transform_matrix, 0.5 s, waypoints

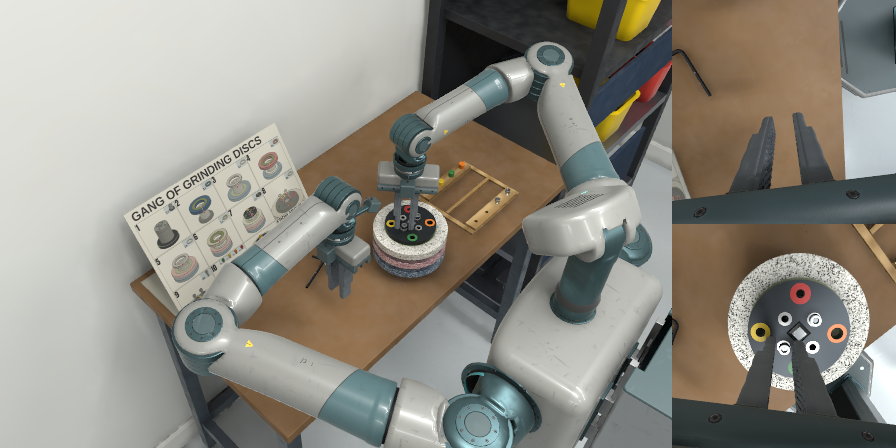R 505 -207 132, 0 0 -100, -83 -55 0, 20. L 493 39 147, 0 0 -100, -100 7 0, 22. Base. Camera -75 694 1275, 45 -51 -73, -77 -64 -2
right matrix: 0.551 -0.834 0.004 0.505 -0.834 -0.551 -0.002 -0.207 0.004 -0.003 -1.000 0.132; gripper: 0.020
left matrix: -0.074 -0.997 -0.001 0.493 -0.997 0.074 -0.001 0.039 0.001 0.001 -1.000 0.147; gripper: 0.022
base: 0.000 0.000 0.000

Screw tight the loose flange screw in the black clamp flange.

right matrix: 0.967 0.255 0.004 0.505 0.255 -0.967 -0.003 -0.207 0.003 0.004 -1.000 0.132
left matrix: -0.074 -0.997 -0.001 0.494 -0.997 0.074 -0.002 0.040 0.002 0.001 -1.000 0.147
